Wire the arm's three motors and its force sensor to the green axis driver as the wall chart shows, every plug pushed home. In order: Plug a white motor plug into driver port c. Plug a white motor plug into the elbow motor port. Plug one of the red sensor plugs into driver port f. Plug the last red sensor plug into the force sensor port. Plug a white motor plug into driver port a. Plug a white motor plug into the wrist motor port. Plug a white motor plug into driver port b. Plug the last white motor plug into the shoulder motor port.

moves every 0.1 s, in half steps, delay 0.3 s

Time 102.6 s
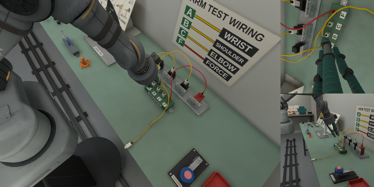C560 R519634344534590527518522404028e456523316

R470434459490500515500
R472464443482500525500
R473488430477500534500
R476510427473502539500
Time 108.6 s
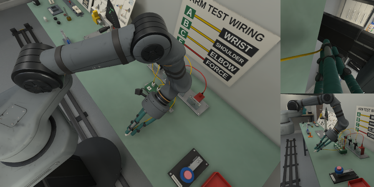C560 R493653294441568458523464410019e508555320

R502448580528498464500
R502456586528498464500
R505460591528498464500
R504462593528500464500e397452502
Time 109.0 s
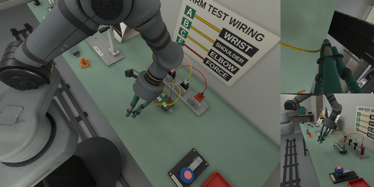C560 R494640310463589474515478404019e487531323

R505464591528500464500e400464499
R504462593528498464500
R504462593528498464500
R505460596529498462500
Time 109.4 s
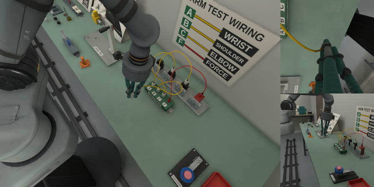C560 R495633327486599490513492401019e465518324

R506460594528498464500
R511464591526498465500
R521470589522498470500
R545480585515498482500
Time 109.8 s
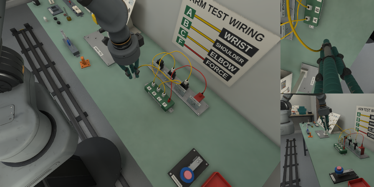C560 R495625347514598511514509401019e445511323

R568490581507498492500
R582500577
R582502577
R579506576503500499500
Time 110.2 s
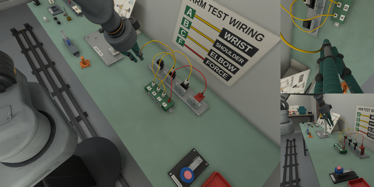C560 R502618368534591526518521404019e438511326

R572514578
R559532582
R544548582
R525566565e532564546
